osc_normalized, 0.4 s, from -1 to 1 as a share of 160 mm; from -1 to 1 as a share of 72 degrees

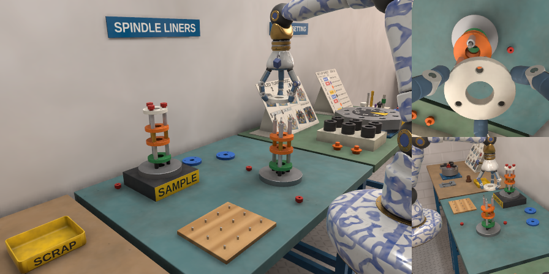R 508 -108 1111, 1 0 -100, 100 -3 1, 75, tips 0 -46 147, 39 23 146, -39 23 147. Base. Camera -78 755 1289, 71 -64 -29, -68 -73 -4

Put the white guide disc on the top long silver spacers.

[-0.047, -0.033, -0.066, 0.000, 0.000, 0.000, 0.15, 0.000, 0.000, 0.000, 0.000, 0.000, 0.000, 0.000, 0.000, 0.000, 0.000, 0.000, 0.000]
